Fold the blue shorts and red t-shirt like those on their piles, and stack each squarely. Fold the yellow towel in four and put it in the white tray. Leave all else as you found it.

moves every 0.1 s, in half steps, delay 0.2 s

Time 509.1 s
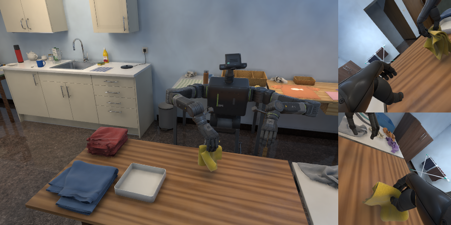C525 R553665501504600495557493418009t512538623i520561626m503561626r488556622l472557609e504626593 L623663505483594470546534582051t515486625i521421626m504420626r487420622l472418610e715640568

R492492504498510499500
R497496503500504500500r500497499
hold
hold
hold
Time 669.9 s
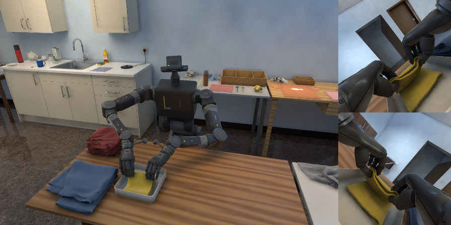C525 R448692481509584446513445417000t518538624i523553626m504551624r488547622l473549610e399647592 L473692475468584455548555569000t516459623i521443625m504444625r488449622l472447609e571678546

R500500506 L503498505
R501502509 L503502509
R502506513 L505508512
R501508515 L506510514
R503512518 L505510516
R503512518 L505510518
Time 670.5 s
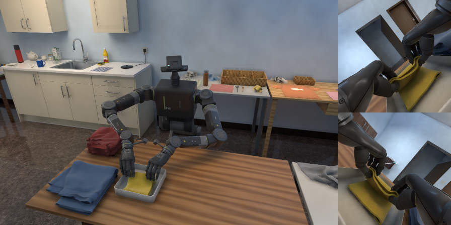C525 R449693482509584446513445417000t518538624i523553626m504551624r488547622l473549610e398649593 L473693477468584455548555569000t516459623i521443625m504444625r488449622l472447609e572680547

R503512518 L505512516
R503512516 L504512514
R501516515 L504516514
R502516513 L504516514
R501512511 L503512509
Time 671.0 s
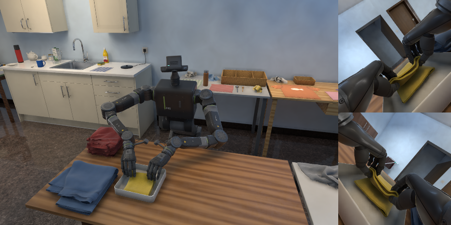C525 R449697486509584446513445417000t518538624i523553626m504551624r488547622l473549610e397652595 L474697480468584455548555569000t516459623i521443625m504444625r488449622l472447609e573683549

R501508509 L504508508
R501504504 L503504505
hold
hold
hold
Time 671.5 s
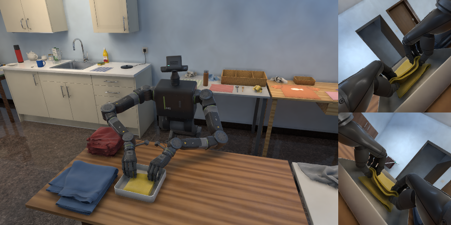C525 R450700488509584446513445417000t518538624i523554626m504551624r488547622l473549610e396655596 L474700482468584455548555569000t516459623i521443625m504444625r488449622l472447609e574685550

R501496503t500523490i497486494m500496498r499501500l499501500 L502496501t502481492i499514495r500499500
R501494503t499514495i497493497m500500499r499504500l499505500 L502494501t500491496i500508497m500501499r500496500l500496500
R500492500504500501500t498500499i498503499m500507501r500510500l499509500 L501492498501500498500t499503500i500499499m500497500r500492500l500493500
R501492498t498499500m500506501r500508500l500507500 L499492497503500497500t499506501i500498500m500497501r500492500l500493500
R501490496504500501500t498492500i499508499m500511501r500512500l500511500 L499492497503500497500t499510501i500494500m500493501r500492500l500492500
R503494499506500502500t498495501i499504500m500505501r500505500l500506500 L499494502505500497500t499508501i500496500m500496501l501495500
